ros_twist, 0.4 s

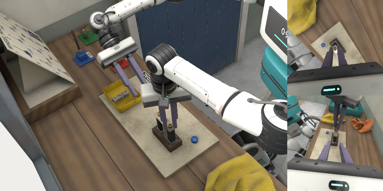R 555 -123 154, -25 75 -62, 95 33 0, 36. L 506 24 128, 0 0 -100, 98 -17 0, 17. Camera 635 570 876, -8 -67 -73, -95 27 -14

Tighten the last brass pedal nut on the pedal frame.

right_twist: {linear: {x: 0.000, y: 0.000, z: 0.000}, angular: {x: 0.00, y: 0.00, z: 0.00}}
right_gripper: {position: 0.036}
left_twist: {linear: {x: 0.000, y: 0.000, z: 0.000}, angular: {x: 0.00, y: 0.00, z: 0.01}}
left_gripper: {position: 0.000}
